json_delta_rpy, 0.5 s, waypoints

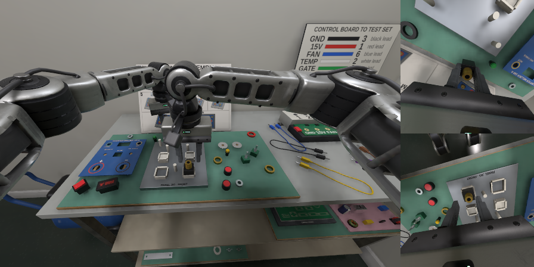R 389 15 96, 0 0 -100, 1 100 0, 39. L 594 107 64, 0 0 -100, -28 96 0, 29. Base. Camera 127 -4 376, 80 -4 -60, -4 -100 0

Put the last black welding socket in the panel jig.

{"right": {"position": {"x": 35.7, "y": -104.4, "z": 14.5}, "rotation": {"roll": 0.1, "pitch": 0.0, "yaw": -19.4}}, "left": {"position": {"x": -113.1, "y": -1.4, "z": 36.4}, "rotation": {"roll": 0.1, "pitch": -0.1, "yaw": -8.7}, "grip": 0.18}, "base": {"forward": -0.4, "left": -0.1, "turn_left": 0.0}}
